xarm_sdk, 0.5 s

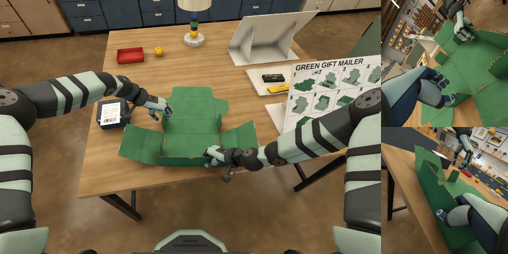R 411 -60 24, -12 34 -93, 82 56 10, 0, tips 25 42 100, 18 48 105, 4 41 101, -10 40 100. L 573 113 101, 4 -6 -100, -14 99 -7, 26, tips 12 -20 104, 18 -59 105, 3 -59 105, -11 -60 102. Base. Head 0 54. Camera 124 -1 664, 58 0 -81, 0 -100 0
right.set_servo_cartesian([411.3, -60.4, 23.5, 173.7, -20.4, 126.5])
right.set_gripper_position(0)
right.move_thumb(25.1, 41.6, 99.7)
right.move_index(17.8, 47.9, 104.7)
right.move_middle(3.7, 41.2, 101.4)
right.move_ring(-9.8, 40.2, 99.9)
left.set_servo_cartesian([572.9, 112.5, 101.2, -176.2, 1.8, -171.6])
left.set_gripper_position(277)
left.move_thumb(12.5, -20.0, 104.1)
left.move_index(17.7, -58.6, 105.2)
left.move_middle(3.3, -59.1, 104.9)
left.move_ring(-10.9, -59.5, 102.3)
base.move(0.0, 0.0, 0.0)
head.move(0.0, 54.3)

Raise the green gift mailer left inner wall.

right.set_servo_cartesian([412.8, -60.3, 22.6, 173.8, -20.5, 126.5])
right.move_thumb(18.9, 64.1, 85.1)
right.move_index(16.1, 27.4, 94.7)
right.move_middle(3.7, 41.1, 101.3)
right.move_ring(-9.8, 40.1, 99.8)
left.set_servo_cartesian([594.6, 109.9, 63.0, -175.7, 1.7, -176.6])
left.set_gripper_position(140)
left.move_thumb(13.1, -31.5, 101.7)
left.move_index(17.7, -50.5, 104.2)
left.move_middle(3.3, -55.1, 104.9)
left.move_ring(-10.9, -54.5, 102.3)
base.move(0.0, -0.1, 0.0)
